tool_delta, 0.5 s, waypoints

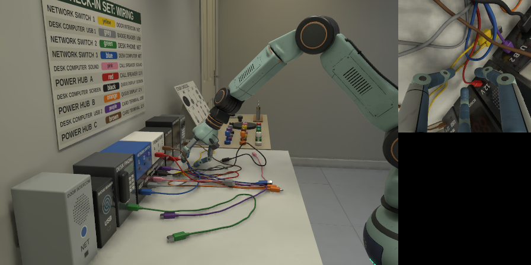R -39 349 1106, -54 84 8, -83 -54 13, 43, tips 0 -29 146, 26 15 147, -26 15 147. Base. Camera 381, 0 22 98, 100 1 0

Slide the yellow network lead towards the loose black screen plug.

R477492496500500500502t500497501i500500500m500501500 B500500500
